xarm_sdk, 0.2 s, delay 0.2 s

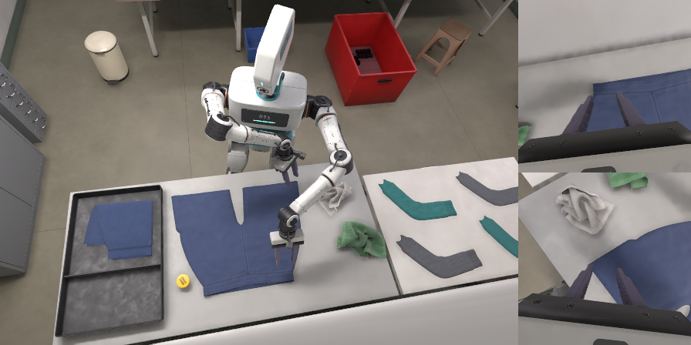R 294 169 98, 19 32 -93, 86 -50 1, 55. L 690 163 114, 45 12 -89, 26 -97 0, 55. Base. Camera 962 -7 1429, -46 1 -89, -11 99 7
right.set_servo_cartesian([294.5, 169.4, 98.2, 179.6, -21.9, 59.9])
right.set_gripper_position(365)
left.set_servo_cartesian([690.3, 162.7, 114.0, -179.8, -27.6, 14.7])
left.set_gripper_position(365)
base.move(0.0, 0.0, 0.0)

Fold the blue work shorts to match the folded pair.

right.set_servo_cartesian([298.8, 184.3, 59.4, 179.7, -22.1, 59.9])
left.set_servo_cartesian([712.2, 159.7, 62.8, -179.9, -27.9, 14.7])
base.move(-0.2, 0.0, 0.0)
